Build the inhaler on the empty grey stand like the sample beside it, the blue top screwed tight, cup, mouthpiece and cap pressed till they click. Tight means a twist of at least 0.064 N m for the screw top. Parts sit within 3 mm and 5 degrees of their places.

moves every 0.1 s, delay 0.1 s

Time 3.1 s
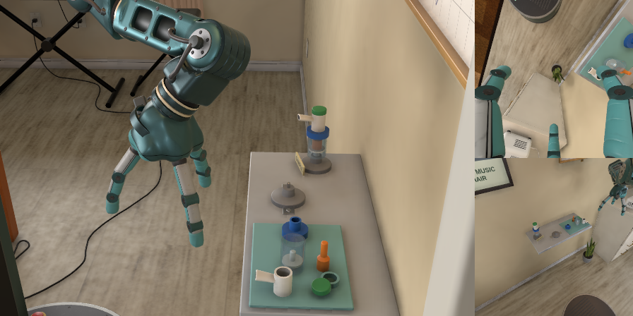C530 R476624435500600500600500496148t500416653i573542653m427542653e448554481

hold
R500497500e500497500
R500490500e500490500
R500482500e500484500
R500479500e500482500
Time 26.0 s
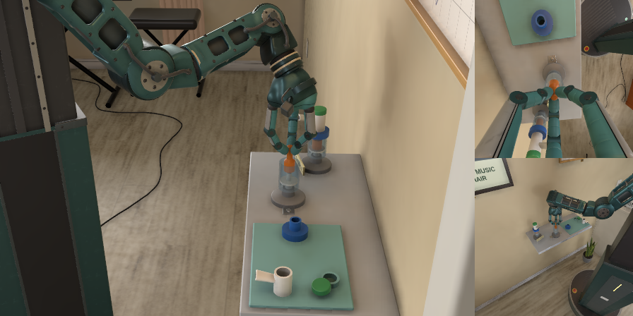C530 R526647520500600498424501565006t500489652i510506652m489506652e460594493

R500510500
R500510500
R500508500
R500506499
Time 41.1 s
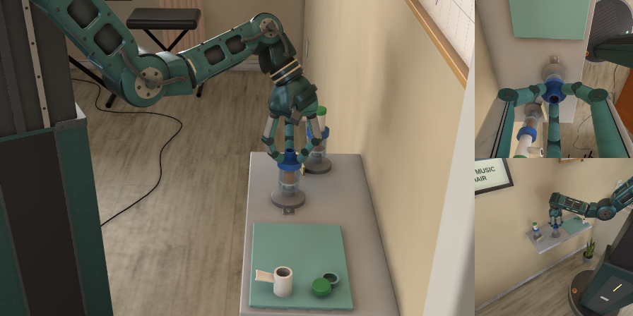C530 R526650520499600500410499543030t500476652i520512652m480512652e458596491

R500500499500445500500
R500500499501449499500
R501500499501468499500
R500500499500488499500
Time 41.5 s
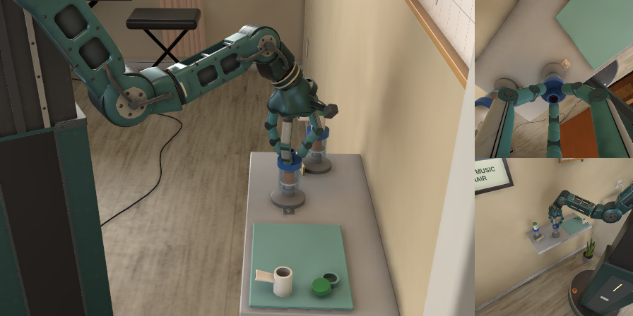C530 R526650520500600500405500469031t500476652i520512652m480512652e453601483

R500500500500498500500
hold
R500500500
hold
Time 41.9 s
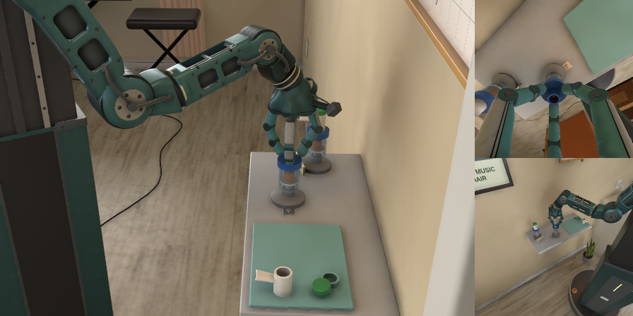C530 R526650520500600500406500465031t500476652i520512652m480512652e452601482

hold
R499500499
hold
hold
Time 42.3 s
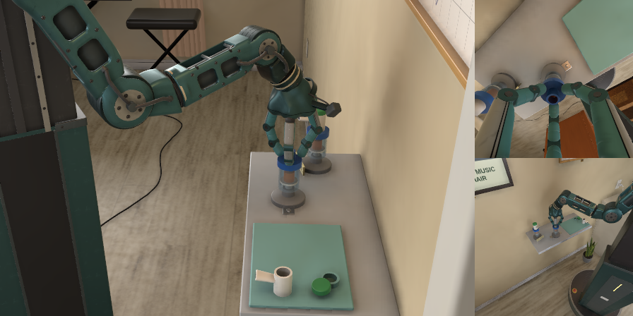C530 R526650520500600500406500465031t500476652i520512652m480512652e452602482

hold
R500500500500501500500t500505500i496498500m504498500
R500500500500502500500i492496500m508496500
R500500500500502500500i497498500m503498500
R500500500500503500500t500505500i497498500m504498500
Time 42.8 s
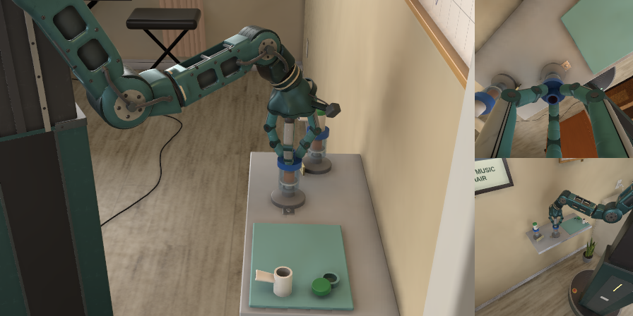C530 R526650520500600500406500467022t500480652i516509652m483510652e452602482

R500500499500507500500t500501499m502499499
R500500499500514500500t500504498i494497498m507496497
R499500500500531500500t500505497i493496496m509495495
R500500500500547500500t500506498m509495496
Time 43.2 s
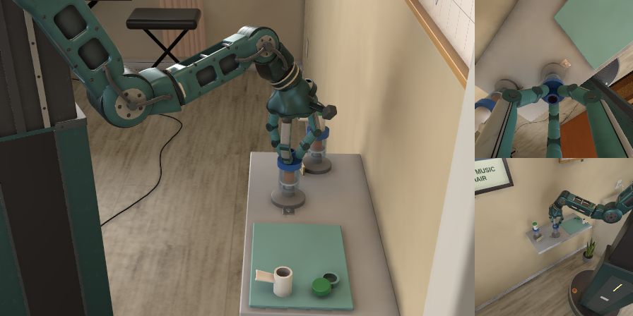C530 R525650520500600500402500483018t500482652i513508651m484509652e452601482

R500500500500554500500t500508497i494496496m510494495
R501500500500556500500t500509496i492496496m512493494
R501500500499556500500t500510496i491495495m514492493
R501499500499556500500t500511495i489494494m515491492
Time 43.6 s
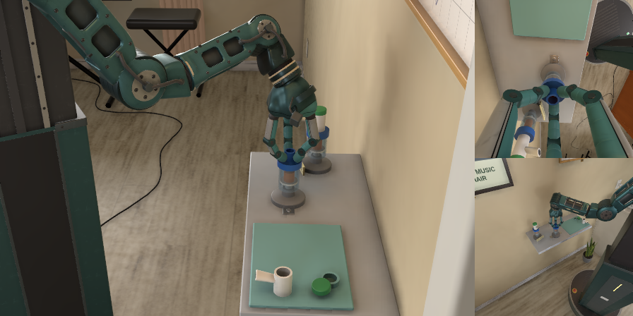C530 R525650520500600500425500566016t500483652i513507651m484509652e459595492

R501499499500556500500t500512495i487493493m517490491
R502499499500556500500t500512494i486492492m518490490
R502499499500556500500
R501499498500551500500
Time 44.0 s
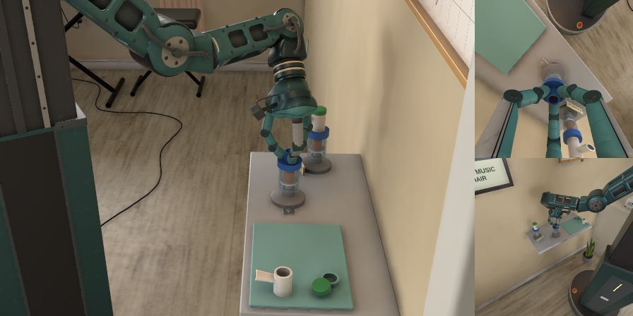C530 R525650521500600500487500599016t500483652i513507651m485509652e468586498

R501498497500533501500
hold
hold
hold
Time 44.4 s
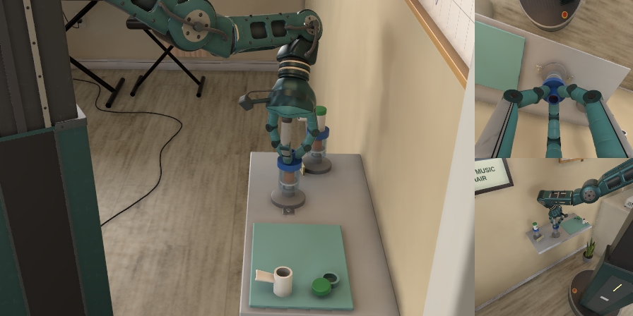C530 R525650521500600499526501597016t500484652i513508651m485509652e477576502

R499499498500500500500
hold
hold
hold
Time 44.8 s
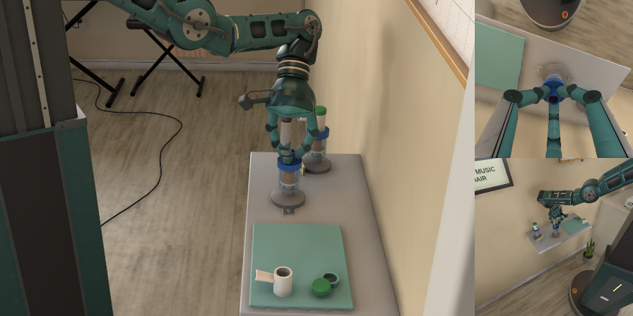C530 R525650521500600499526501596016t500484652i513507651m485509652e477576502

R500499497501499500500t500507497i491495496m511494495
R501499497501498500500t500501499i498499499m502499499
R501499497501497500500t500499500i501500500m499500500
R501500497501496500500t500498500i501501500m499501500
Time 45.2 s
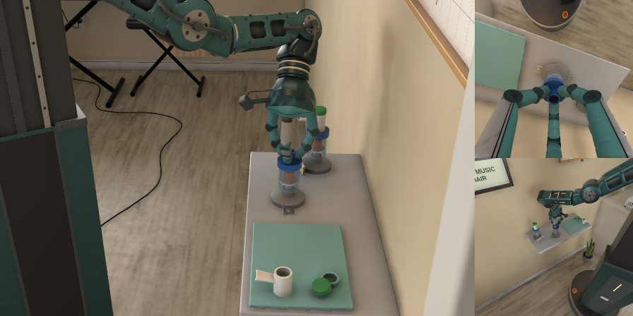C530 R525650521500600499525501597018t500483652i514508652m484509652e477576502

R500501498501493500500t500498500i500500499m498501499
R500501500501486500500t500497500i500500499
R500502501501468500500t500497500i501500499m497502500
R500501501500453500500m498501500
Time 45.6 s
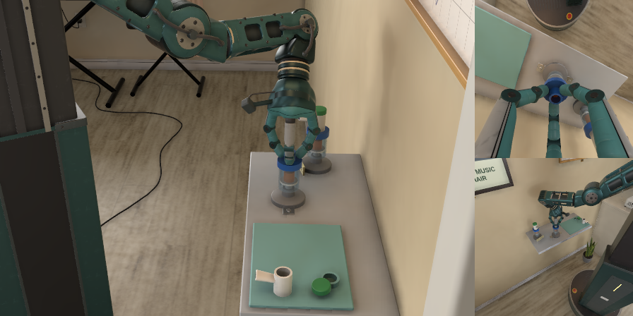C530 R526650520500600500509500600023t500480652i517510652m482510652e475579501

R499500499500445500500i500500499
R499500499500444500500t500499500i501500499
R499500499500444500500t500498500i502501500m499501500
R499500500500444500500i502501501
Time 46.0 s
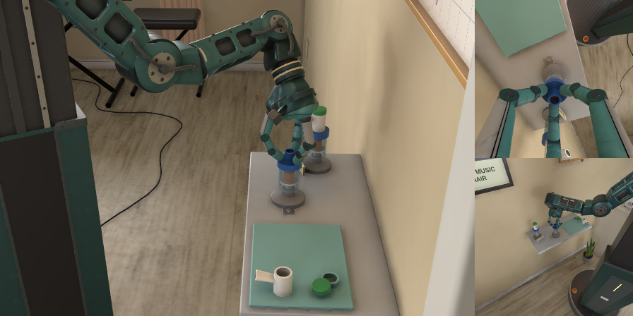C530 R526650520500600500434500575026t500478652i518510651m481511652e463592495

R500500500500444500500t500498501i502501502
R500500499500444500500
R500500499500445500500
R500500499501449499500i501500500
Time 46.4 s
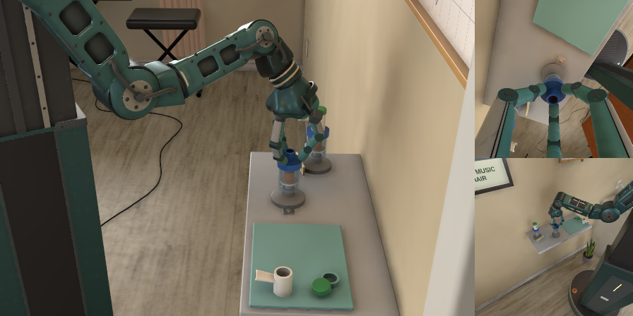C530 R525650520499600499400499503030t500476652i520512653m480512652e454600486

R501500499501468499500
R501500499500488499500
R500500500500498500500
hold
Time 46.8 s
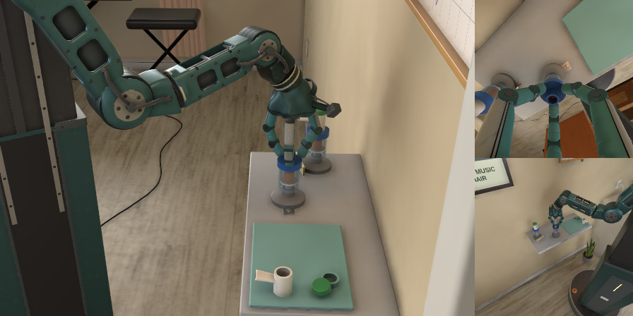C530 R526650520501600500407501464031t500476653i521512653m480512652e452602481

Rt500503500i497499500m501499501
R500500500500501500500t500505500i496497500m503498501
R500500500500502500500t500505500
R500500500500503500500t500505500i495497500m505497500
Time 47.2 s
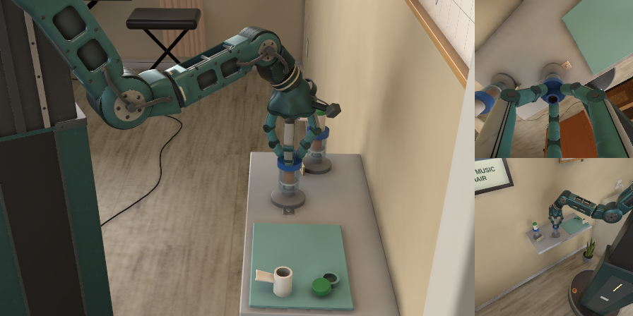C530 R526650520500600500406500465025t500480653i518510653m481511653e452602481

R500500500500503500500t500505500i495497500m505497500
R500500500500507500500t500503499i496498498m505497498
R500501499500515500500t500508496i491495495m511494494
R499501499500531501500t500513493i486492491m517490490
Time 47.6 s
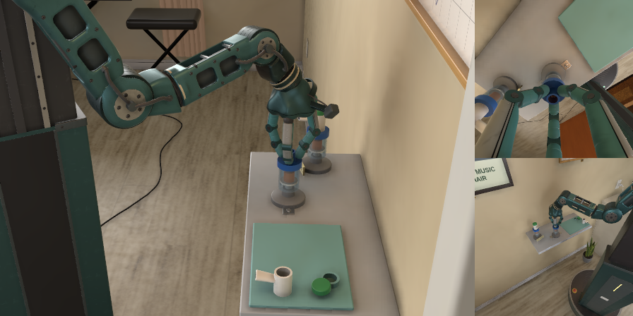C530 R526650520500600500403500478017t500482653i513508652m484509653e452601482

R499500500499546501500t500514492i486492491m517490489
R500500500499554500500t500513493
R500500500500556499500i488493492
R500499500500556499500
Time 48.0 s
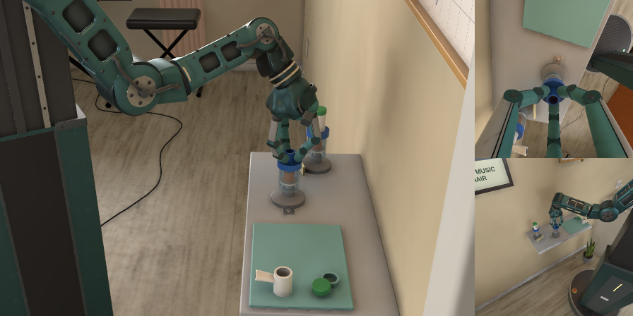C530 R525651520500600500408500540016t500484652i512507651m485509652e455599488

R501499499500556500500
R501499499500556500500
R501499499500556500500
R501499499500555501500
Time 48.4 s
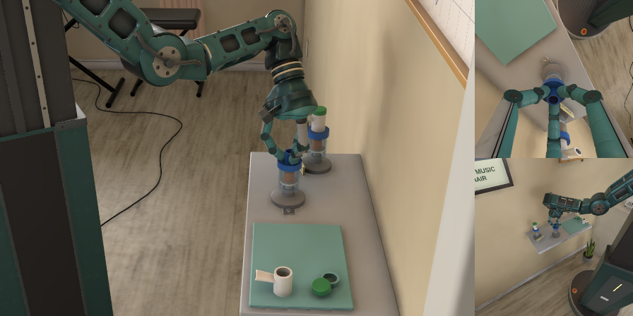C530 R525651520501600500468500595016t500484651i513507651m485509652e465590496

R501498498500551501500
R501498498499533500500
R501498497500513500500
hold
